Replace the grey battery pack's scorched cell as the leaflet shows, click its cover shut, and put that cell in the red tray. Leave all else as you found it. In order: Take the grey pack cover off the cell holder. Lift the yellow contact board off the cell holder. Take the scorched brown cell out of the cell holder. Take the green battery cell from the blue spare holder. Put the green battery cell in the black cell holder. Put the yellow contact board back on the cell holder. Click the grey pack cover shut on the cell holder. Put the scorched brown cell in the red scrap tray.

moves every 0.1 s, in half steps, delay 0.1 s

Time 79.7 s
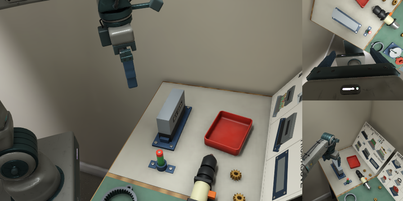C540 R476590385501600500523500403110e389538365

hold
R502502501500498500500
R511508506500490500500
R524522511500476500500
R539538518497462500500
R552552525497450500500
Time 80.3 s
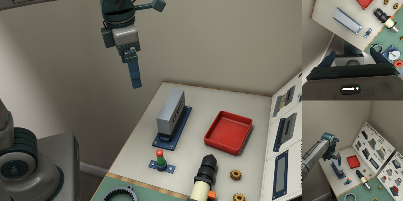C540 R478592386501600500531500405110e391538366

R558562530500440500500
R559570531500434500500
R558572530500434500500
R552570528502438501500e562514515
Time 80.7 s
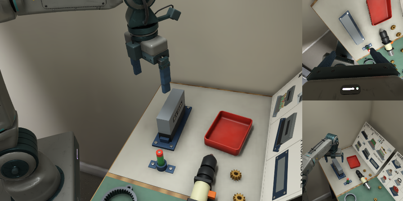C540 R489604391501600499567499426110e403539371

R543562523502446501500
R530548513503460500500
R517528511503476500500
R508512503500490500500
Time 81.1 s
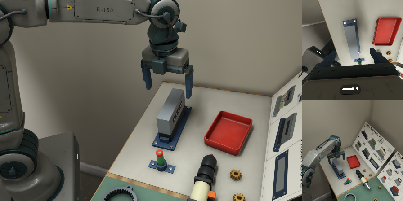C540 R499617396500600500590500457110e415542373

hold
R500500500500500500500
hold
R500500500500500500460
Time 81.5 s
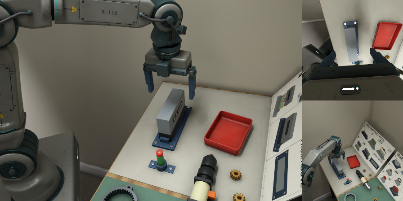C540 R500619397500600500592500461110e416542374

R497518500501500498460
R496538502500498497463
R497554500
R499564502
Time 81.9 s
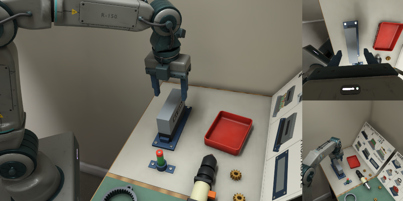C540 R499622397500600500592500461070e416542374

R500558500
R500542500
R500522500
R500510500
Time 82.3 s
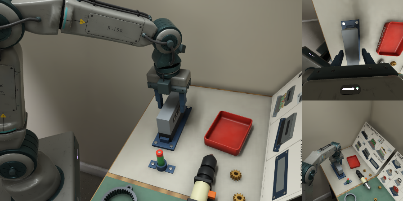C540 R499634397501600500593499462058e419543375

hold
R500498500501500498470
hold
hold
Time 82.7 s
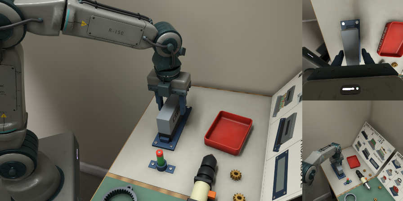C540 R499635397501600500593499462043e419544375

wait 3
R501490498
R501480498
R501466498
R501456498
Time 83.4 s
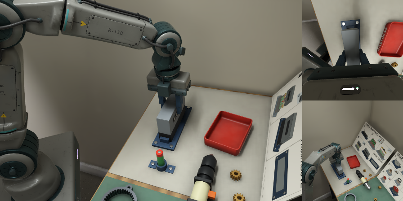C540 R499634397501600500593499462037e419543375

R500452500
R497440500
R497446500
R500462500
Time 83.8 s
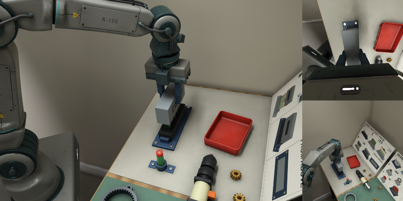C540 R499624397502600500593498462037e416542374

R500480500
hold
hold
hold
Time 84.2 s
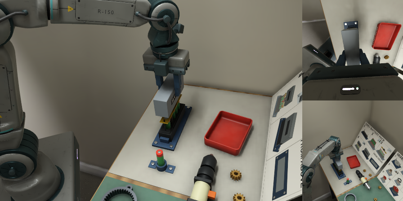C540 R499618397502600500593499462037e415542373

hold
R481502498
R458508495
R429512493
R415520492499498502500
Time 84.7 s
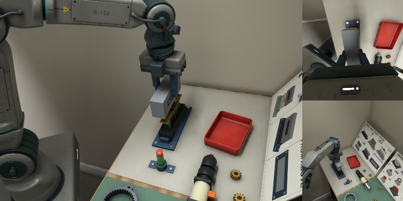C540 R495619397502600500593499462037e411541372

R422536493
R444556494
R470572497
R488578499
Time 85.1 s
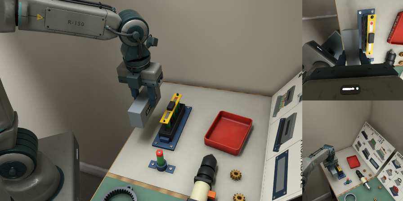C540 R481625395501600500593499463037e400539369

R498574499
R501564498
R501544498
R500526500
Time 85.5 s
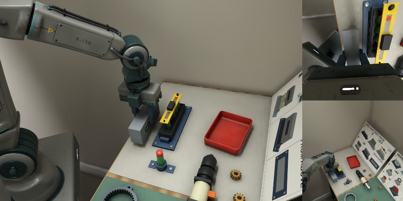C540 R478642395501600500593499463037e405540371

R500510500
hold
hold
R500500500
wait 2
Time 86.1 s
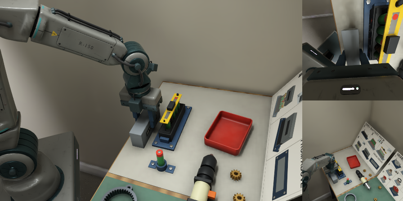C540 R478645395501600500593499463037e406540371

hold
R500500500500500500515
hold
hold
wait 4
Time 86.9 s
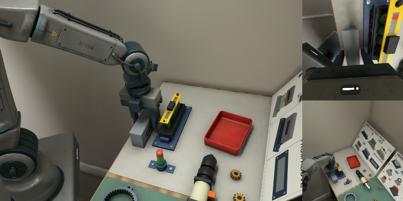C540 R478645395501600500593499463052e406540371

hold
R500484500
R500464500
R499438502
R500426500
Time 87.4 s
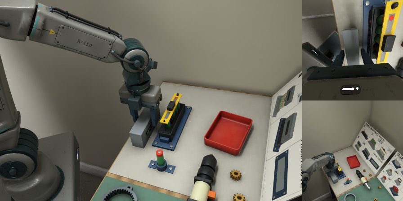C540 R478641395501600500593499463052e404539371

R509432502
R523448503500502500482
R552468505
R575484508
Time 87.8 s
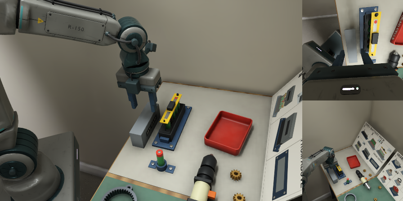C540 R480628396501600500593499463037e400539370

R582494508
R575498508
R548510504
R524524501
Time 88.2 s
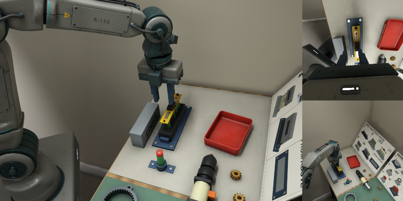C540 R496625397501600500593499462034e414542373

R507528501
R503526500
R500518500
hold
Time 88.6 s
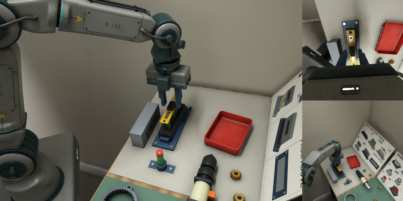C540 R499631397501600500593499462034e418543374

hold
R500500500500500500478
hold
hold
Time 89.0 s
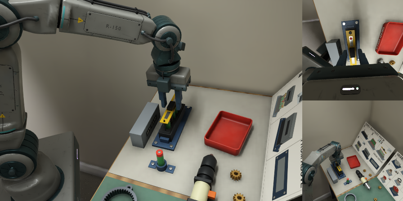C540 R499632397501600500593499462034e418543374

hold
hold
R501500498500500500495
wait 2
R500480500
R500464500
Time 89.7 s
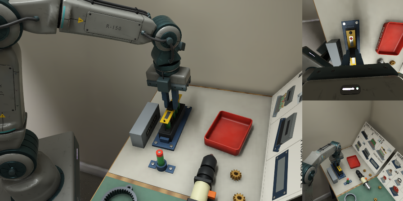C540 R499631397501600500593499462015e418543374

R497462510
R495474526
R491490554
R484502579
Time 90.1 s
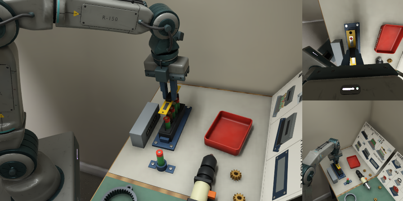C540 R498625401501600500592499462015e416543374

R480510598
R480514604
R483528593500500500500
R485546575
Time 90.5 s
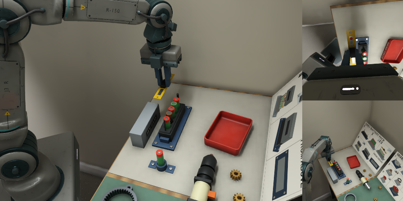C540 R494627421501600500593499462015e419544379

R491566544
R498580519
R502582504500500500500
R500572500
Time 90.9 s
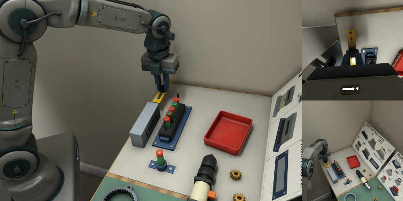C540 R493642430501600500593499462015e424547385

R501548498
R500528497
R501512498
hold
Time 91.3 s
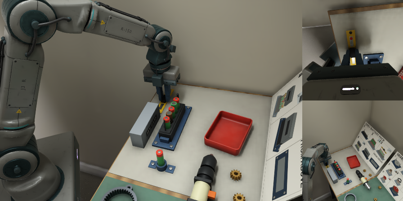C540 R493651429501600500593499462015e428549387

R500502500
hold
R500500500
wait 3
R500500500500500500515
hold
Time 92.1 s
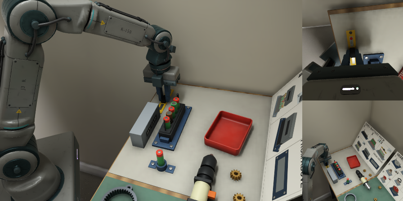C540 R493651429501600500593499462018e428549387

hold
hold
R500478500
R498454499
R500432490
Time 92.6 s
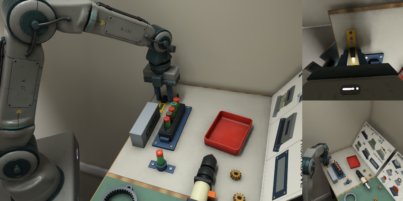C540 R493651429501600499593499462030e427549387

R502424478
R504426452
R507436429500500500503
R510452409
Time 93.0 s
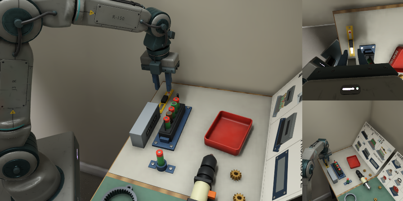C540 R493635425501600500593499462030e421545382

R510466402
R512472400
R511476405
R509496423
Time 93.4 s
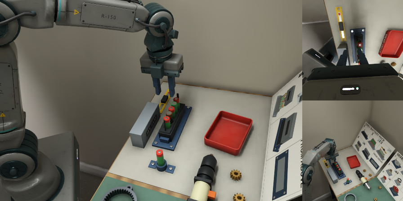C540 R496626405502600500593498462033e415542375

R505520448
R504544472
R503556490
R501552498
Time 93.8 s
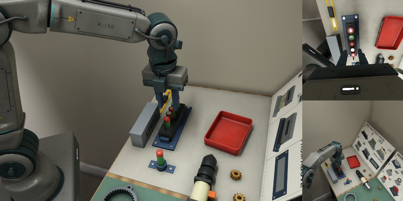C540 R497629392501600499593499462033e415542372

R500540500
R500522500
hold
hold
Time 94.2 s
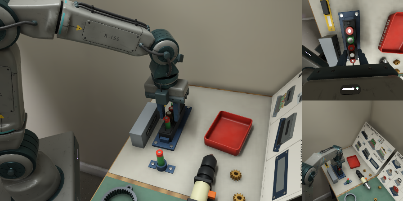C540 R497638392501600499593499462033e418543373

R500498500500500500479
hold
hold
hold
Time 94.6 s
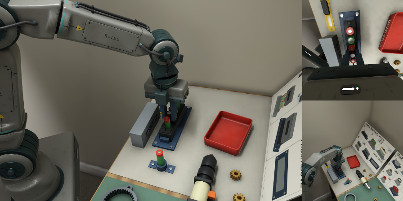C540 R497638392501600499593499462017e418543373

hold
R503500500500500500493
R503500500500500500504
hold
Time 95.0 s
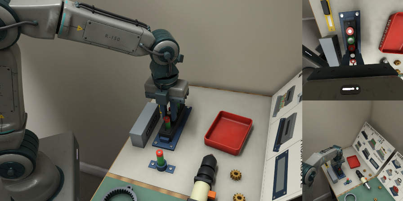C540 R497638392500600499593500462017e418543373

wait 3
R503478500
R503454500
R500430500
R500418500
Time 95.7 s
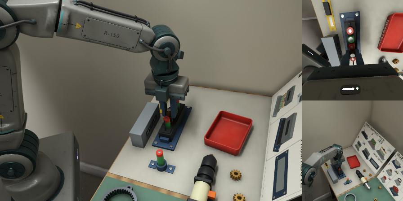C540 R497634392500600499593500462017e417543373

R500414500
R496422499
R486452489
R474486475
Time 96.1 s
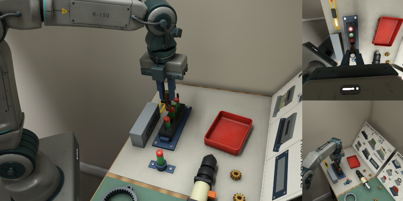C540 R497617392501600499593499462017e412541371

R455518457
R440536443
R430546433
R429550432
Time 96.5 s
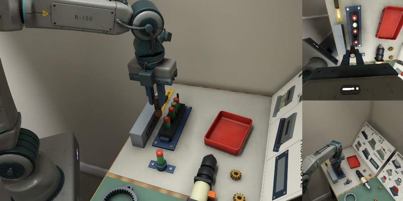C540 R488618384501600499593499462017e403539369

R429550432
R429548435
R439542442
R452538455
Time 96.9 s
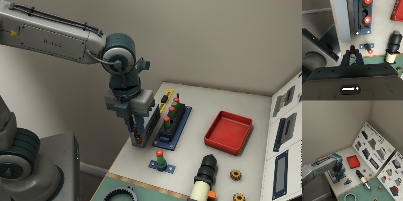C540 R473629370501600499593499462017e390538365

R472542474
R490546490500500500500
R500540497
R500526500
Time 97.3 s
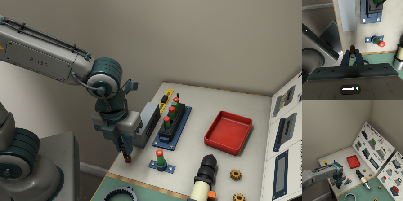C540 R466638363501600499593499462017e388538365

R500510500
R500504500
hold
hold
R500500500
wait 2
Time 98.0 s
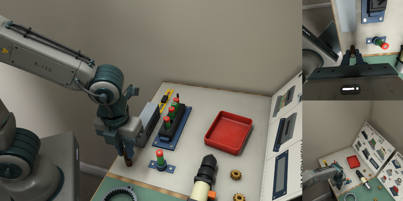C540 R466641363501600499593499462017e389538365

hold
R500500500500500500515
hold
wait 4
R500482500
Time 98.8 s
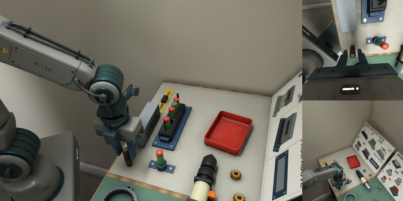C540 R466641363501600499593499462032e389538365

R500464500
R504448501504500498500
R511448499511500496503
R526462495525500491500
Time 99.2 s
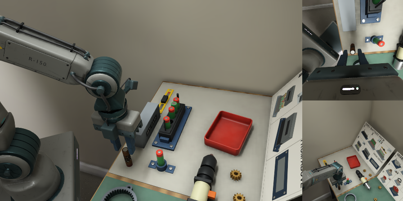C540 R467634363501600500593499462032e386538364

R538480494537500485500
R547490491543500483500
R549492492545498482500
R549494492545498482500
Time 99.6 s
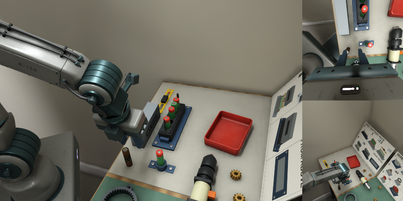C540 R473629362510597523593499462035e387538363

R550494491545500482500
R550492491543500480500
R547494491542500482500
R536506493532500485500
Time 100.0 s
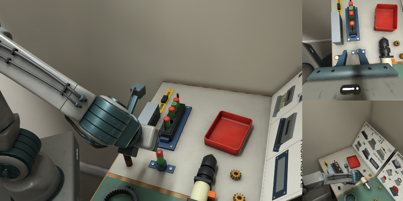C540 R482628360520585549593500463035e399539362

R522516494520500490500
R508514499509500495500
hold
hold
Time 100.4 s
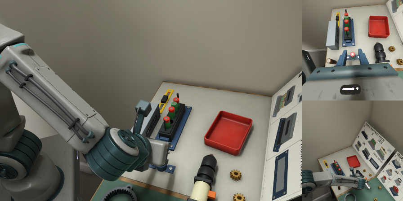C540 R489630359527571565593499463035e410541360

hold
hold
R497514500
R497528500
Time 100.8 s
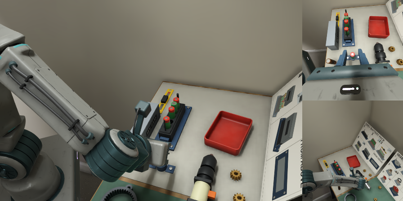C540 R489630359527571565593498463035e410541360

R498540499
R498542499
R500538500
R500528500
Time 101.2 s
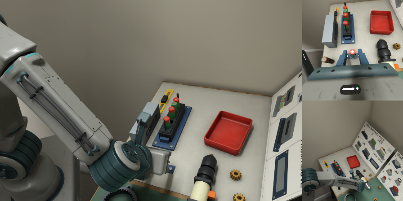C540 R488638359527571565593498463035e414542359

R500516500
R500504500500502500500
R500500500
R500498500500500500477
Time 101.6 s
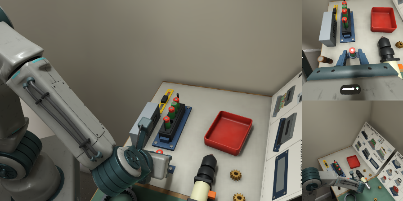C540 R489641359528571565593499462035e417543359

hold
R500500500
hold
R500500500500500500493
R500500500500500500504
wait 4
R500478500
